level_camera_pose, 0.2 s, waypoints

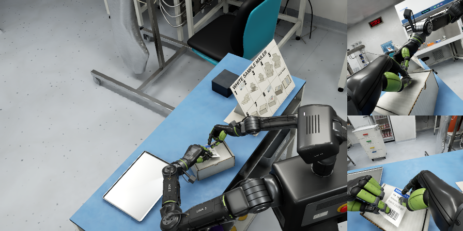R 18 1479 1175, -61 71 -35, -50 0 87, 0, tips 15 36 125, 16 58 125, 6 43 74, -10 40 66, -22 39 59. L 5 1487 1118, 63 68 38, -36 69 -63, 0, tips 17 -43 124, 20 -53 126, 6 -45 62, -10 -43 56, -22 -42 51. Base. Camera 1593, -8 73 68, 99 11 0
R505870544439571465450500587000t500500500i500500500m500500500r500500500l500500500 L501872529563568538464569437000t500500500i500500500m500500500r500500500l500500500 B500500500

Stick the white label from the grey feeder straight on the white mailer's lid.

R504873544439571465450500587000t500501500i500500501 Lt504487495i500516493l501501500
